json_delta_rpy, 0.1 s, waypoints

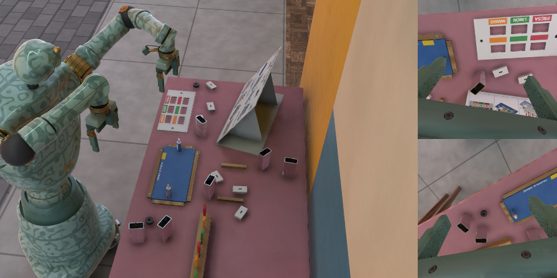R 410 -43 1142, 0 0 -100, 0 100 0, 110. L 419 389 1069, 0 0 -100, 0 100 0, 110. Base. Camera 1151 -930 2244, -27 65 -71, 92 40 1

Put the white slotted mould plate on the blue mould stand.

{"left": {"grip": 0.95}}
